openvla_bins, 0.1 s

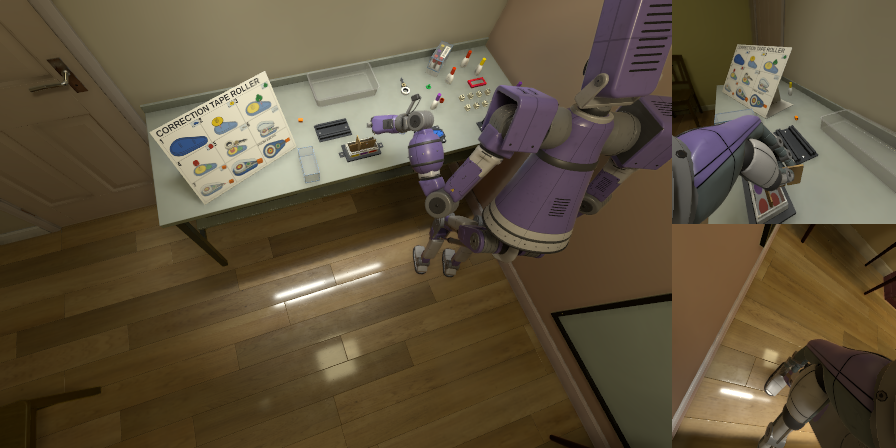R 898 35 1663, -20 -14 97, -8 99 13, 96, tips 15 -12 123, 21 106 124, 4 106 125, -13 107 122. L 158 -396 1238, -13 -22 97, 99 -10 10, 0, tips 16 -40 124, 24 -52 125, 7 -54 125, -10 -43 57. Base. Camera 1917, 5 -37 -93

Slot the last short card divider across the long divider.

128 128 128 128 128 128 255 128 128 128 128 128 128 128 128 128 128 128 128 123 134 127 130 124 120 0 128 128 128 128 128 128 128 128 128 128 128 128 128 128 128
